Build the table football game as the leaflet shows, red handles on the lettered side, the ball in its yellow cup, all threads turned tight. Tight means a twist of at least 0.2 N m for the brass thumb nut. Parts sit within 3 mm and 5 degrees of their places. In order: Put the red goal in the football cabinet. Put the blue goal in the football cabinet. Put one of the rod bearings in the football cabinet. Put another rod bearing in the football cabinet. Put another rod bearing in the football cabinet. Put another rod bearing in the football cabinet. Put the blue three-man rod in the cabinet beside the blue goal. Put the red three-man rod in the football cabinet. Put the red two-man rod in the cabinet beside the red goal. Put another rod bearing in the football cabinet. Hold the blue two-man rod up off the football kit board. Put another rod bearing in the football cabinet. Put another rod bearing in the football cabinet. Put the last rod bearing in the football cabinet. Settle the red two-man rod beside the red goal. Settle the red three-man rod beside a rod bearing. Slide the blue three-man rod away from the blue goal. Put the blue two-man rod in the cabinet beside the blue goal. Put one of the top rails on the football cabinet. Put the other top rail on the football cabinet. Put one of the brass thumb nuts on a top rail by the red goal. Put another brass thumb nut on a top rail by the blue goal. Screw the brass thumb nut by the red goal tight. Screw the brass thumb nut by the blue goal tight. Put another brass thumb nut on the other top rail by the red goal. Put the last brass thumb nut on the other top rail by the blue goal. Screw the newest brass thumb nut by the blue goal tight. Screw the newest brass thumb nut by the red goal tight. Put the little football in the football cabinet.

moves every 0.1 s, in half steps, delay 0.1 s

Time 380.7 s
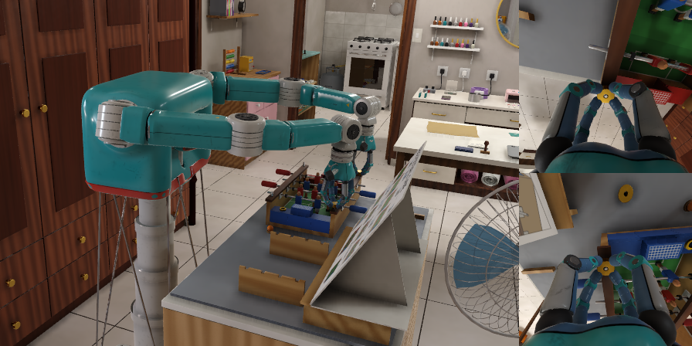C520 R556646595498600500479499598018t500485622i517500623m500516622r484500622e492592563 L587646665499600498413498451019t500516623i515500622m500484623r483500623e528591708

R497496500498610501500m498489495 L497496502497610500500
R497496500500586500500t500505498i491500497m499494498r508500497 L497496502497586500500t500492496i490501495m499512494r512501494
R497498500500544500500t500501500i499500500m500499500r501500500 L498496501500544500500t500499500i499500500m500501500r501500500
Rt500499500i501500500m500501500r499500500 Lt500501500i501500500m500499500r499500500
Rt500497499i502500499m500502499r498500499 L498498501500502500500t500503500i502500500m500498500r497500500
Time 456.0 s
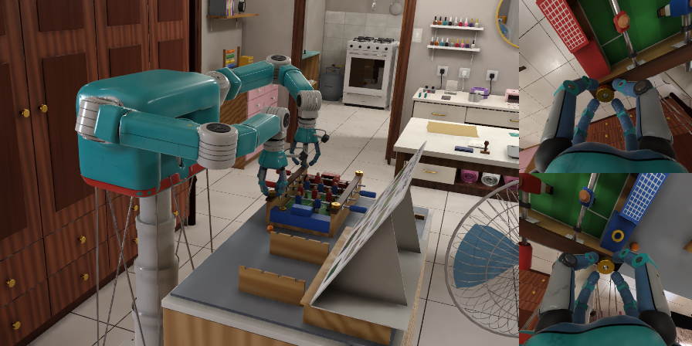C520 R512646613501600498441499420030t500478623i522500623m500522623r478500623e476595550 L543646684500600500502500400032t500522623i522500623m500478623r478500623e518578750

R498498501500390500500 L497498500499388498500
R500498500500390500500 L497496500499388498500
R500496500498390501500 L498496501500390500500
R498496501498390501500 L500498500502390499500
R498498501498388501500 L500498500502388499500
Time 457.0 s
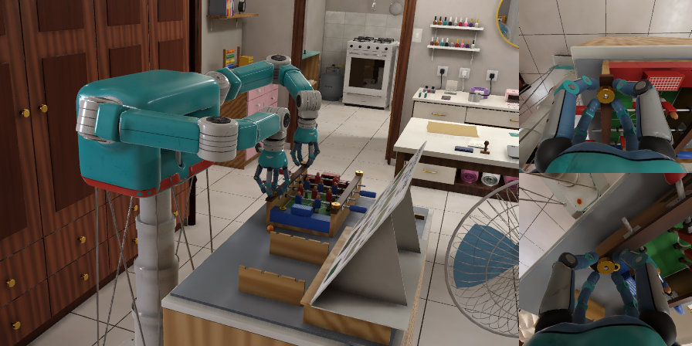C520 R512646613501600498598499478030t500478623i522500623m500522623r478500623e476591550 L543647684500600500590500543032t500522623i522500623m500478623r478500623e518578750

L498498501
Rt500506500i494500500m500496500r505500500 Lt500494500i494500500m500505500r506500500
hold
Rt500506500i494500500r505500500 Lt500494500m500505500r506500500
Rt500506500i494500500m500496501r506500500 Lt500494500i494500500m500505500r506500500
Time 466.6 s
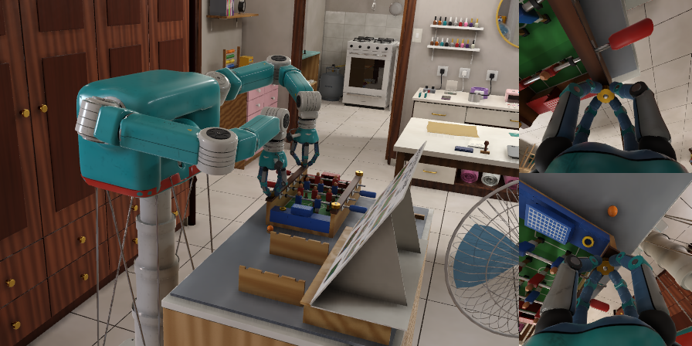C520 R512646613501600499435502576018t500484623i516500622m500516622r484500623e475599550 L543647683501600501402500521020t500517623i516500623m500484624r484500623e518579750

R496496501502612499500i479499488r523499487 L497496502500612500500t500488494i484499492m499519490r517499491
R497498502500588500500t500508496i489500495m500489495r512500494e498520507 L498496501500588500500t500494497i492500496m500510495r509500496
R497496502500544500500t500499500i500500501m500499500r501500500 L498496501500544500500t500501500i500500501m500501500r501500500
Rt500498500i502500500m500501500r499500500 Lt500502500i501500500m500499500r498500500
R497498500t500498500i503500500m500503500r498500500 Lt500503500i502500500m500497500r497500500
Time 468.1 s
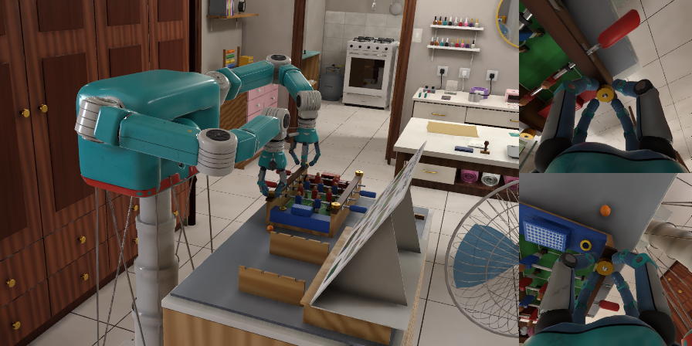C520 R512646613501600498426502567030t500478623i522500623m500522623r478500623e475599551 L543647684501600501400501508032t500522623i522500623m500478623r478500623e518578750

R498496501500390500500 L497498500499388498500
R498498501498390501500 L498498501499390498500r499500501
R500498500498390501500 L500496500499390498500e500496497
R500496500498390501500 L500496500500388497500
R497496500498390501500 L498496501500388497500
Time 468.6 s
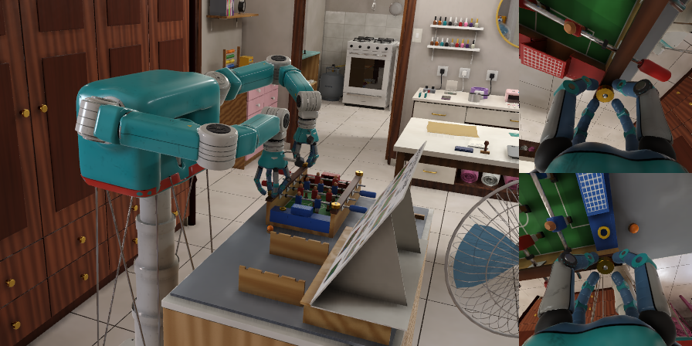C520 R512646613501600498408500461031t500478623i522500624m500522623r478500623e476595550 L543647684500600500450501413032t500522623i522500623m500478623r477500623e518578750

R498498501498388501500e500498500 L498498501499390498500
R498498501500388500500 L498498501499390498500
R498498501500390500500 L497498500500388500500
R500496500498390501500 L497498500500388500500
R498496501498390501500 L498498501500388497500e500494500
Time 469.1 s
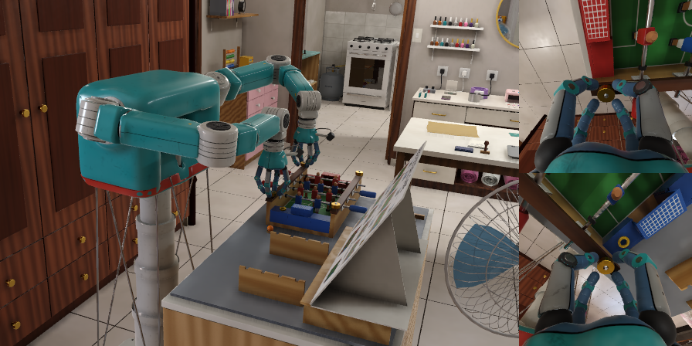C520 R512646613501600499476499403031t500478623i522500624m500522623r478500623e476594550 L543647684501600500540500408032t500522623i522500623m500478623r477500624e518579750

R498498501498390501500 L498498501500390497500
R497498500498390501500 L500496500499390498500
R499498498498388501500 L500496500500388500500
R500496500498388501500 L498498501500388500500
R498496501498390501500e500502500 L497498500499388498500
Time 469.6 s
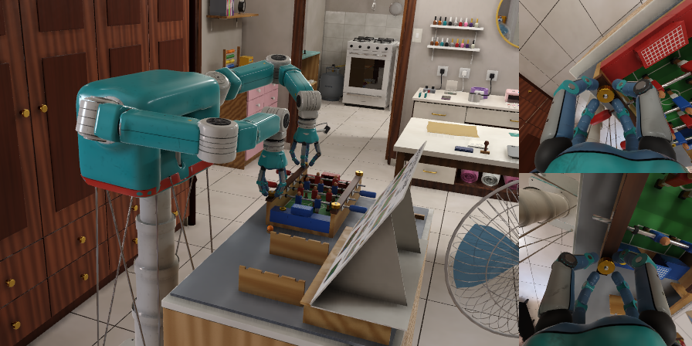C520 R512646613501600498570498429031t500478623i522500624m500522623r478500623e476591550 L543647684501600500599499487032t500522623i522500623m500478623r477500624e518578750

R498498501500414500500 L498498501500414497500
R498498501500458500500 L498496501500458500500
hold
L498498501500498500500
R498498501500500500500t500505500i494500500m500495500r505500500 Lt500495500i495500500m500505500r506500500
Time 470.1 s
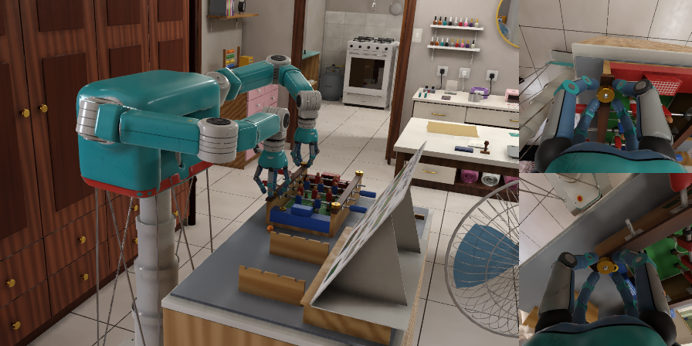C520 R512646613501600498598499481031t500478623i522500624m500522623r478500623e476591550 L543647684500600500589499546032t500522623i522500623m500478623r477500624e518578750

hold
Rt500505500i494500500m500495500r505500500 Lt500495500i495500500m500505500r506500500
Rt500505500i494500499m500495500r505500500 Lt500495500i495500500m500506500r506500500
Rt500500499i498500499m500499500r505500500 Lt500499500i495500500m500503500r501500499
Rt500509495i484500492m500485493r515500493 Li497500500m500500499r501500499
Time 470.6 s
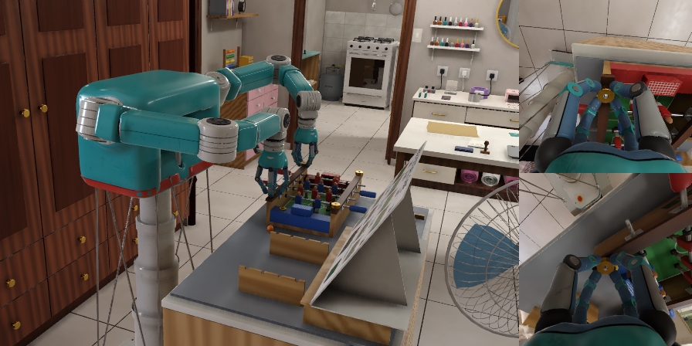C520 R512646613501600498598499481022t500483624i517500624m500518624r482500624e476591550 L543647684501600500589499546022t500517624i517500624m500482624r482500625e518578750

Rt500519488i471500481m500472481r528500481 Lt500489494i485500492m500516492r518500491
Rt500520488i470500479m500470479r529500479 Lt500479488i473500482m500528482r531500481
Rt500518490i472500482m500474483r526500482 Lt500479488i473500482m500529482r530500481
hold
R498496501500524500500i473500482 L498496501500526500500t500481489e500492497
R497496500502568499500 L498496501500570500500
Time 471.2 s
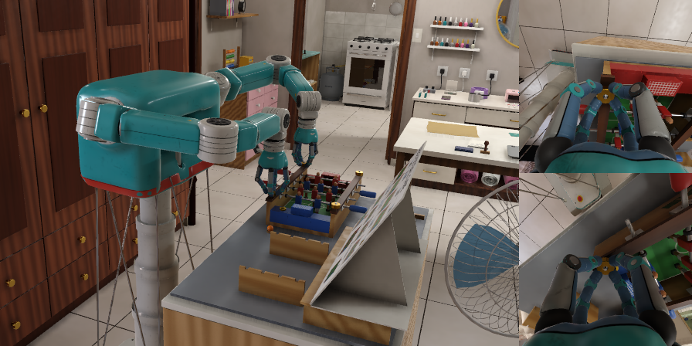C520 R512646613501600498598499479018t500484622i516500623m500516622r484500623e476592550 L543647684501600500590499544018t500515623i515500623m500484623r484500623e518579750

R497496500502598499500 L497496500500600500500
R498496501502608499500 L497496500501608502500
R498496501502610499500t500520488i469500478m500471480r529500479 L497496500501610502500
R497496500502612499500t500517490i473500482m500474483r526500483 L497496500501612502500
R497496500502612499500 L498496501498612501500t500478486i471500478m500530479r531500478
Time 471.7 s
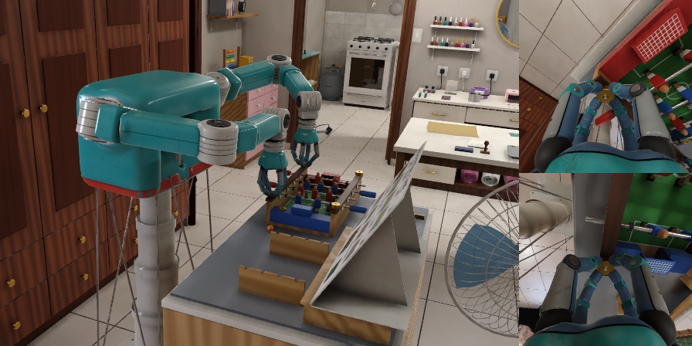C520 R512646613501600499543499410018t500484622i516500623m500516622r484500623e476592550 L543647684501600501589500455018t500516623i515500623m500484623r484500623e518578750

R497496500502610499500 L498496501498612501500t500480487i472500480m500528481r530500480
R497496500500610500500 L497496500500610500500t500481489i474500483m500527483r529500482e500494500
R498496501500612500500e498512501 L496496501501612502500
R497496500500612497500t500520488i470500478m500471480r529500479 L497496502501612502500
R497496500500610497500t500517490i473500482m500474483r526500482 L497496502500612500500t500480488i472500481m500529481r530500480
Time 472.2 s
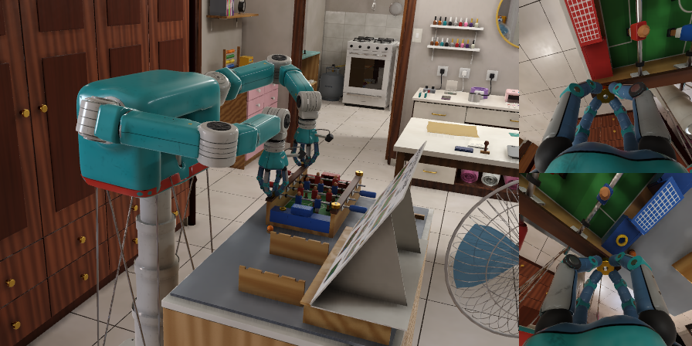C520 R512647613500600499444499417018t500484622i516500623m500516622r484500623e476594550 L543647683500600501506501400018t500515623i515500623m500484623r484500623e518578750

R497496500502610499500t500519489i471500480m500473482r527500481 L497496502500610500500t500477485i469500477m500532477r533500476
R497496500502612499500t500521487i468500477m500470479r530500478 L497496502501610502500t500475483i467500474m500534474r536500473
R497496500502612499500t500517491i473500483m500475484r526500483 L497496502501612502500t500474482i466500472m500535472r537500471
R498496501500610500500t500520488i470500479m500472480r529500479 L497496502501612502500
R497496500500610500500t500522486i467500475m500469477r532500476e500514503 L498496501500612500500e500494500
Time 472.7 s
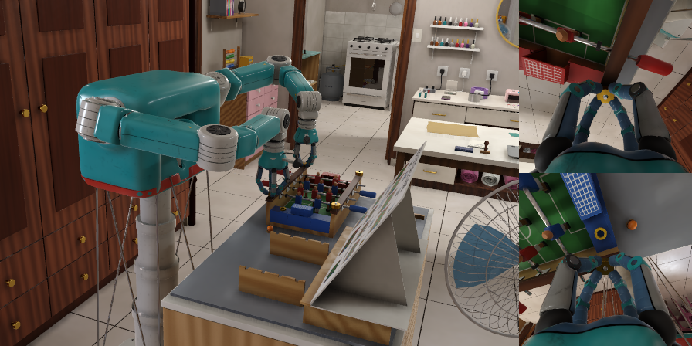C520 R512647613501600499400501504018t500484622i515500623m500516622r484500623e476596550 L543647683501600500418501443018t500515623i515500623m500484623r484500623e518579750

R497496500500612497500t500521487i468500477m500470479r531500477 L500496503501612502500
R497496500500612497500t500522486i467500475m500469477r532500475 L500496503501612502500
R497496500502610499500t500524484i465500472m500466474r535500472 L500496503501610502500
R497496500502612499500 L498496504500612500500
R497496500502612499500 L501496504500612500500
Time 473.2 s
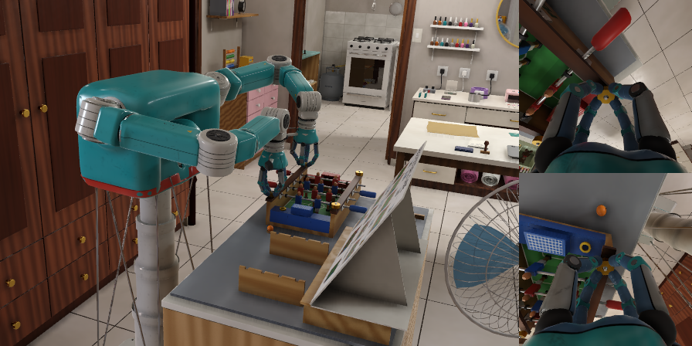C520 R512647613501600499451502587017t500485622i515500623m500515622r484500623e475599551 L542647683500600501409500541018t500515623i514500622m500484623r484500623e518579750

R497496502500588500500t500523485 L500496503498590501500
R497500502500546500500 L500496503500546500500
Ri469500474r532500474 L500496497500514500500t500478485i465500472
hold
hold
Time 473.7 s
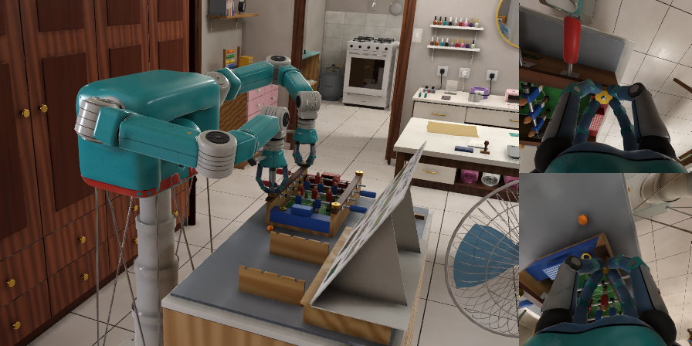C520 R512645613501600498499502600012t500488620i512500621m500514622r486500622e475601551 L542647684501600501439500579018t500512621i515500622m500482623r485500623e518579750

R500502500
R500498500i469500475
Rt500513491i477500483m500476483r524500483
Rt500500499i494500496m500493495r507500495
Rt500491503i508500502m500507501r493500501 Lt500479486i465499472m500538471r535499471
Rt500489503i511500502m500509501r491500501 Li465498472r535498471
Rt500487504i513500502m500510502r490500502 Li465498472r535498471
Rt500493502i510500502m500506502r494500502 Li465498472r535498471
Rt500499501i503500501m500502501r498500501 Li465498472r535498471
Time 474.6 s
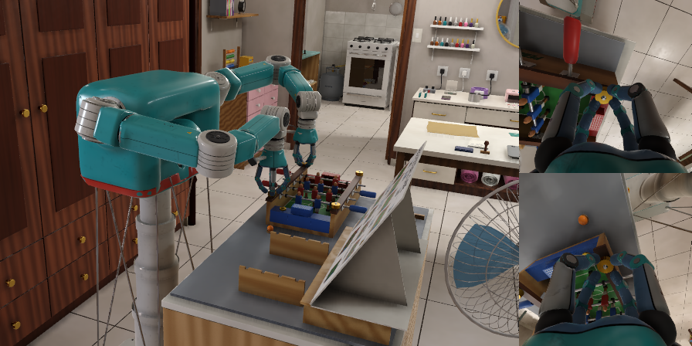C520 R512645613501600498499502600029t500478623i520500623m500521623r479500623e475600551 L542647684500600501439500579018t500512621i515500622m500482623r485500623e518579750

R497498500500494500500t500501500i499500500 Li465498472r535498471
R497500500500462500500 Li465497472m500538470r535497471
R500502500498426501500t500501499e499500498 Li465497472r535497471
R500502500498408501500 Li465497472r535497471
R498502501498406501500 Li465497472r535497471
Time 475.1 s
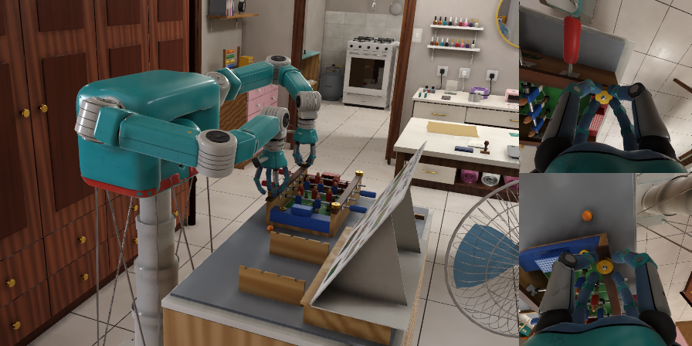C520 R512646613501600498464502593032t500478623i523500623m500523624r477500624e475600551 L542647684500600501439500579018t500512621i515500622m500482623r485500623e518579750

R499500498498408501500 Lt500480486i465497472r535497471
R499500498500414500500 Li465497472r535497471
R500500500500444500500 Lt500480487i465496472r535496471
Li465496472r535496471
Li465496472r535496471
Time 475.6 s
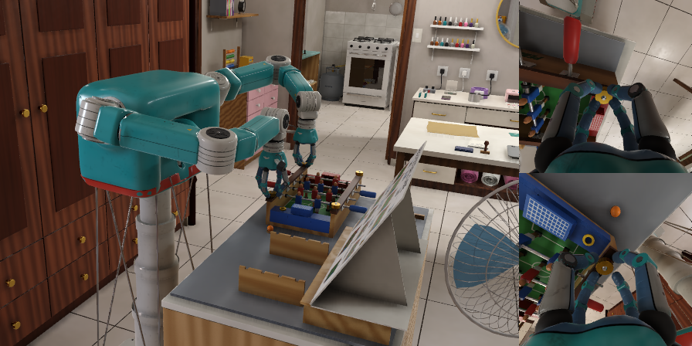C520 R512647613501600498414502551031t500478623i522500623m500523624r477500624e475598550 L542647684500600501439500579018t500512621i515500622m500482623r485500623e518579750

R499498498500500500500t500504500i496500500m500495500r505500500 Li465496472r535496471
Ri495500500m500494500r506500500 Li465496472r535496471
Rt500504500i495500500r506500499 Li465496472r535496471
Rt500505500i495500500m500494499r506500499 Lt500481488i465496472r535496471
Rt500499500i495500500m500494500r501500500 Li465496472r535496471
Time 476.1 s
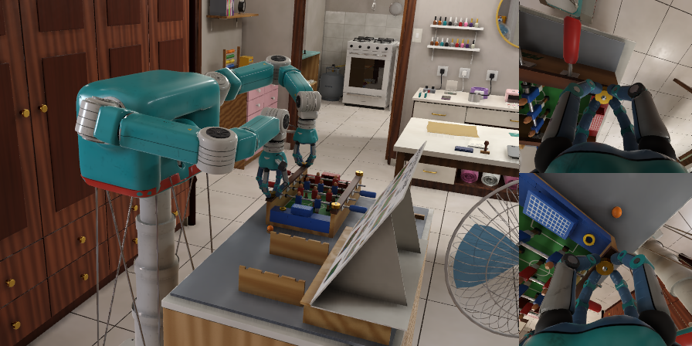C520 R512647613501600498413502549023t500481623i519500623m500518624r481500624e475598550 L542647684500600501439500579018t500512621i515500622m500482623r485500623e518579750

Rt500499500i499500500m500496500 Li465496472m500539469r535496471
Rt500511495i485500492m500485492r516500492 Li465496472r535496471
Rt500521489i472500482m500473481r529500482 Li465495472r535495471
R500498500500506500500i472500481m500473480r529500481 Li465495472r535495471
R500496500500530500500t500519489i473500482m500474482r527500482 Li465495472r535495471
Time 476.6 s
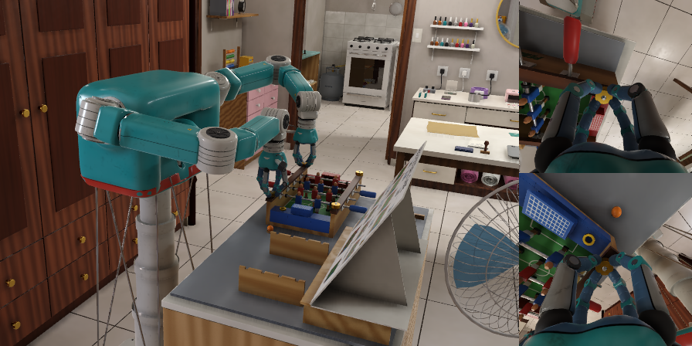C520 R511647613501600498413502550018t500483623i516500623m500514623r484500623e475598550 L542647684500600501439500579018t500512622i515500622m500482623r485500623e518579750

R500496500502554499500t500522487i471500480m500472480r530500480 Li465495472m501539469r535495471
R500496497502568499500t500524484i468500476m500470477r532500476 Lt500482489i465495472m501539469r535495471
R500496497502572499500t500527482i466500473m500467474r535500473 Li465495472m501539469r535495471
R499496498500572500500m500466473r535500472 Li465495472m501539469r535495471
R503496500502568499500i469500476 Li465495472m501539469r535495471
